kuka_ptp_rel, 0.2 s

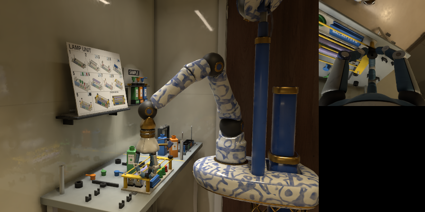R joints -75 30 -32 106 21 50 -56, 347 341 79, -1 0 -100, 1 100 0, 20, tips 0 -17 146, 17 9 146, -15 9 146. Torso joints 527. Base. Camera -34 1228 430, 35 -93 -8, -94 -35 0

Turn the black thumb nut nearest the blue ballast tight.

PTP_REL {A1 -3.87, A2 1.40, A3 -5.47, A4 0.25, A5 4.14, A6 0.79, A7 20.84}
GRIP(5.2)
